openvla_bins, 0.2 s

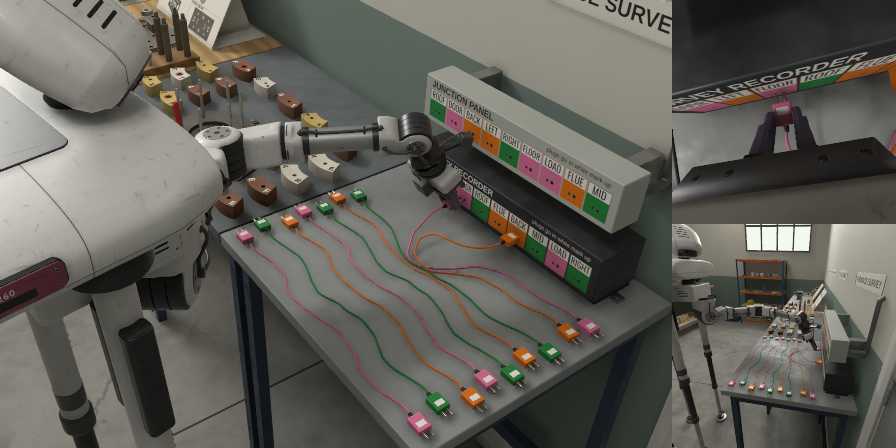R 238 -50 1544, 41 53 75, 56 50 -66, 24. Base. Camera 941, 0 -80 -60

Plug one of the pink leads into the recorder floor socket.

134 126 131 130 129 127 1 128 128 128
